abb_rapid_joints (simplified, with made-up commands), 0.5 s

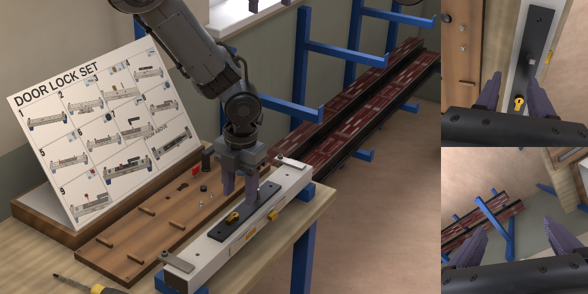R joints 30 -11 -23 79 6 -110 19, 546 -24 1225, 0 0 -100, 0 100 0, 94. L joints 44 65 -115 112 -26 -37 -132, 176 326 993, 0 -1 -100, -93 -36 0, 44. Torso joints 771. Base. Camera -653 919 1719, 71 -47 -52, -55 -83 0
T_ROB_R: MoveAbsJ [29.6,-11.2,-22.9,78.5,6.3,-110.0,19.4], v10, fine, tool0;
T_ROB_R: g_MoveTo 94.0;
T_ROB_L: MoveAbsJ [44.2,65.4,-115.5,111.9,-25.7,-37.3,-131.6], v10, fine, tool0;
T_ROB_L: g_MoveTo 43.5;
Set_torso [770.8];
Set_base [0.0,0.0,0.0];

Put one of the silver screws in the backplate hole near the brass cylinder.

T_ROB_L: MoveAbsJ [47.5,57.6,-110.7,95.7,-32.6,-26.2,-130.7], v300, fine, tool0;
T_ROB_L: g_MoveTo 19.0;
Set_base [-0.1,0.2,0.0];
